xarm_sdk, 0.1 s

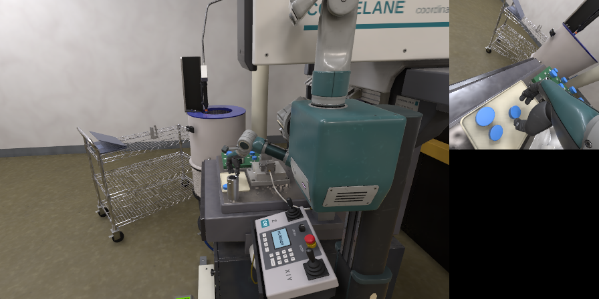R 225 -574 52, -1 0 -100, 42 -91 0, 39, tips 15 20 125, 24 74 126, 6 74 125, -10 40 66, -21 39 59. Base. Camera 293 559 610, -2 -93 -36, -100 3 -3
arm.set_servo_cartesian([225.2, -573.7, 51.8, 180.0, 0.4, 24.8])
arm.set_gripper_position(346)
arm.move_thumb(15.0, 19.6, 124.6)
arm.move_index(24.2, 73.6, 125.9)
arm.move_middle(6.1, 73.7, 125.2)
arm.move_ring(-9.8, 40.3, 65.5)
arm.move_little(-21.5, 39.3, 59.3)
base.move(0.0, 0.0, 0.0)

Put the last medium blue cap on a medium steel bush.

arm.set_servo_cartesian([224.5, -573.9, 47.6, 180.0, 0.4, 24.9])
arm.set_gripper_position(351)
arm.move_thumb(14.2, 19.5, 124.6)
arm.move_index(24.1, 73.4, 125.7)
arm.move_middle(6.0, 74.0, 125.1)
arm.move_ring(-9.8, 40.3, 65.4)
arm.move_little(-21.2, 39.3, 59.0)
